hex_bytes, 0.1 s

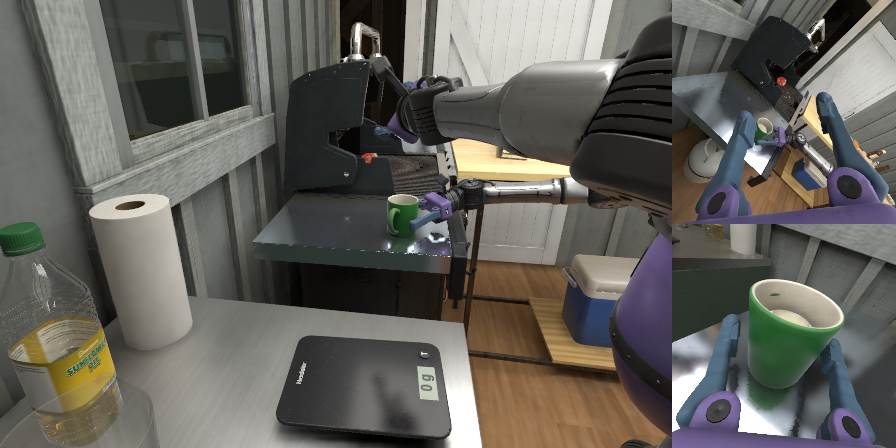R 169 402 981, -93 19 -32, -32 0 95, 100. L 107 96 728, -12 12 99, 55 -82 17, 76. Camera 436, -1 39 92, 100 2 0

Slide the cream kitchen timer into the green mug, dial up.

8007FD7BF80080080000A8008008008008008003CF
